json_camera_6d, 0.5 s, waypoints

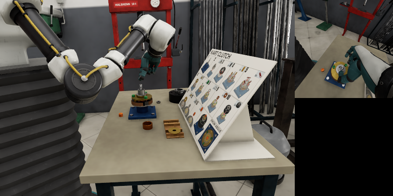R -32 -83 777, -34 89 30, -3 -33 94, 35, tips 15 12 111, 16 82 113, 6 43 75, -10 40 66, -21 40 59. Base. Camera 1185, -5 -94 -32
{"arm": {"position": [-0.032, -0.083, 0.777], "rotation": [-0.938, -0.317, -0.139, -0.030, -0.326, 0.945], "gripper": 0.035, "thumb": [0.015, 0.012, 0.111], "index": [0.016, 0.082, 0.113], "middle": [0.006, 0.043, 0.075], "ring": [-0.010, 0.040, 0.066], "little": [-0.021, 0.040, 0.059]}, "base": [0.000, 0.000, 0.000]}

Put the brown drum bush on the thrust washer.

{"arm": {"position": [-0.032, -0.082, 0.777], "rotation": [-0.938, -0.317, -0.139, -0.030, -0.326, 0.945], "gripper": 0.096, "thumb": [0.016, -0.012, 0.123], "index": [0.023, 0.105, 0.124], "middle": [0.006, 0.105, 0.126], "ring": [-0.010, 0.040, 0.066], "little": [-0.022, 0.040, 0.058]}, "base": [0.000, 0.000, 0.000]}
